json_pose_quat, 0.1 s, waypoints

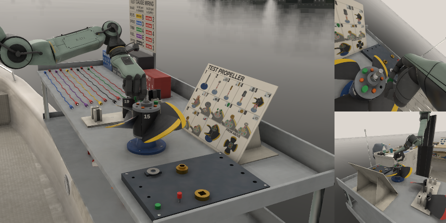R 745 -36 1075, 1 -7 -100, 14 -99 7, 3, tips 22 40 128, 24 69 130, 8 54 76, -13 52 68. Base. Camera 286 -1185 1466, 43 84 -33, 89 -45 1
{"arm": {"position": [0.745, -0.036, 1.075], "rotation": [0.035, 0.997, 0.069, 0.005], "gripper": 0.003, "thumb": [0.022, 0.040, 0.128], "index": [0.024, 0.069, 0.130], "middle": [0.008, 0.054, 0.076], "ring": [-0.013, 0.052, 0.068]}, "base": [0.000, 0.000, 0.000]}

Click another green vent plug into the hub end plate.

{"arm": {"position": [0.749, -0.022, 1.061], "rotation": [0.029, 0.998, 0.050, 0.004], "gripper": 0.000, "thumb": [0.023, 0.048, 0.125], "index": [0.025, 0.062, 0.127], "middle": [0.008, 0.053, 0.077], "ring": [-0.013, 0.051, 0.068]}, "base": [-0.001, 0.000, 0.000]}
